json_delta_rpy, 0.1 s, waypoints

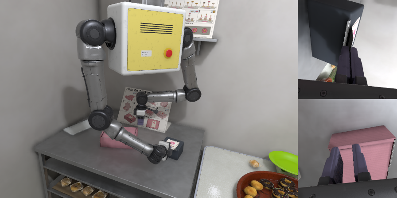R 211 -111 145, 0 0 -100, -84 54 0, 20. L -43 -157 89, 50 -80 -33, 17 -28 95, 0. Base. Camera -772 440 722, 80 -49 -34, -51 -86 5

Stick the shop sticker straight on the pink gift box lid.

{"right": {"position": {"x": -1.2, "y": 1.3, "z": 0.4}, "rotation": {"roll": 0.6, "pitch": -0.2, "yaw": -0.4}}, "left": {"position": {"x": -22.5, "y": 45.6, "z": 55.9}, "rotation": {"roll": 0.7, "pitch": 0.7, "yaw": 0.0}}, "base": {"forward": 0.1, "left": 0.1, "turn_left": 0.0}}
